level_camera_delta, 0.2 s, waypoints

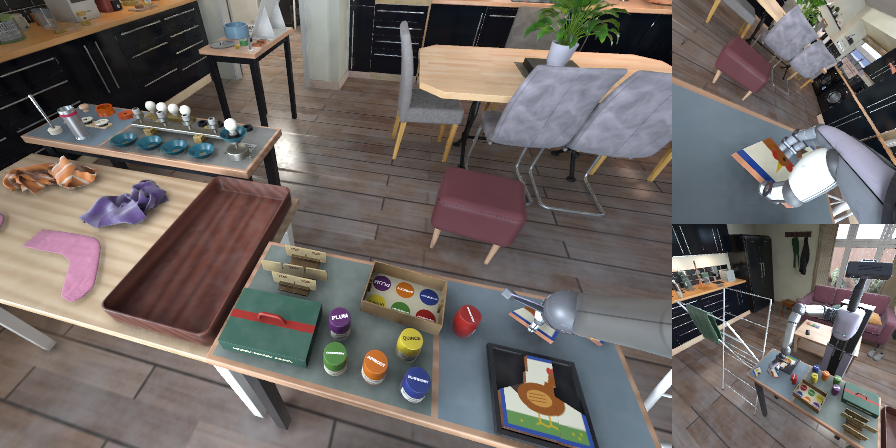R 449 623 309, 0 100 1, 77 -1 64, 40, tips 12 13 105, 20 66 105, 5 66 105, -8 34 49. Base. Camera 1510, 0 71 70, 100 0 0

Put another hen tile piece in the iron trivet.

R502491478499457500485t501514498i500492499m500493498r500501498
